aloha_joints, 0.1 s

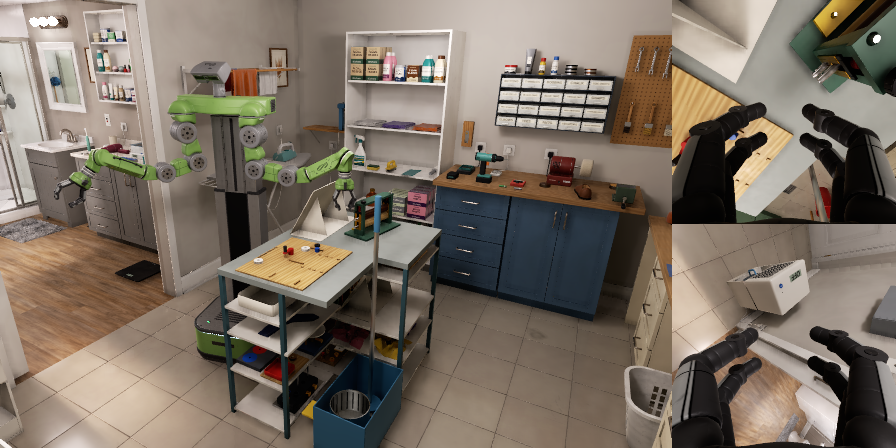R joints 38 -16 82 52 25 -87 25, 547 -554 265, 56 -43 -71, 56 -43 71, 53, tips 19 -34 146, 18 35 146, -18 35 146, -18 -34 146. L joints 91 3 66 49 107 163 -57, 70 664 193, 0 0 -100, -31 95 0, 36, tips 18 26 146, 18 -26 146, -18 -27 147, -18 26 147. Torso joints 762. Base. Camera 2126 1155 896, -91 -24 -35, -25 97 1
[1.596, 0.053, 1.149, 0.859, 1.861, 2.847, -0.990, 0.29, 0.018, 0.026, 0.146, 0.018, -0.026, 0.146, -0.018, -0.027, 0.147, -0.018, 0.026, 0.147, 0.655, -0.276, 1.431, 0.905, 0.443, -1.510, 0.436, 0.42, 0.019, -0.034, 0.146, 0.018, 0.035, 0.146, -0.018, 0.035, 0.146, -0.018, -0.034, 0.146, 0.762, 0.000, 0.000, 0.000]

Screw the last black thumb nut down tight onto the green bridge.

[1.556, -0.011, 1.113, 0.961, 1.820, 2.892, -0.651, 0.29, 0.018, 0.026, 0.146, 0.018, -0.026, 0.146, -0.018, -0.027, 0.147, -0.018, 0.027, 0.147, 0.655, -0.275, 1.430, 0.905, 0.443, -1.510, 0.436, 0.42, 0.019, -0.034, 0.146, 0.018, 0.035, 0.146, -0.018, 0.035, 0.146, -0.018, -0.034, 0.146, 0.762, 0.000, 0.000, 0.001]
